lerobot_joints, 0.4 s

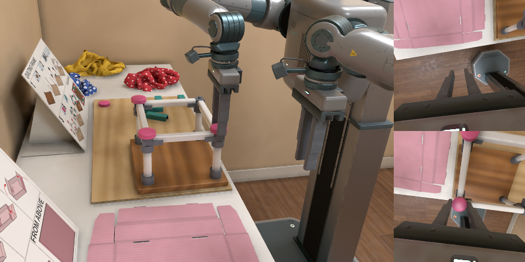R joints 102 -9 -93 96 -79 84 -75, 431 198 184, 0 0 -100, -2 -100 0, 45. L joints 85 95 -66 141 106 -102 47, 314 450 221, 0 0 -100, -2 -100 0, 31. Torso joints 693. Base. Camera 714 1100 640, -21 -87 -45, -97 22 4
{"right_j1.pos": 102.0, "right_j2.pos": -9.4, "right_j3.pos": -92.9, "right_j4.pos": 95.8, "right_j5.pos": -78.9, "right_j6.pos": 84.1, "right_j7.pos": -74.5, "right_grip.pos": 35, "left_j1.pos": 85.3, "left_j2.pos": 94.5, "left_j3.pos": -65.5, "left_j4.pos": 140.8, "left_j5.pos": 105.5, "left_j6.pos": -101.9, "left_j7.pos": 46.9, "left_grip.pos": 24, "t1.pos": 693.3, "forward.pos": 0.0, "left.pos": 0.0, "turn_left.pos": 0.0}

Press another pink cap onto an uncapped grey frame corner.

{"right_j1.pos": 102.0, "right_j2.pos": -9.4, "right_j3.pos": -92.9, "right_j4.pos": 95.8, "right_j5.pos": -79.0, "right_j6.pos": 84.1, "right_j7.pos": -74.5, "right_grip.pos": 44, "left_j1.pos": 85.3, "left_j2.pos": 94.6, "left_j3.pos": -65.5, "left_j4.pos": 140.9, "left_j5.pos": 105.5, "left_j6.pos": -101.9, "left_j7.pos": 46.9, "left_grip.pos": 24, "t1.pos": 693.5, "forward.pos": 0.1, "left.pos": 0.0, "turn_left.pos": 0.0}
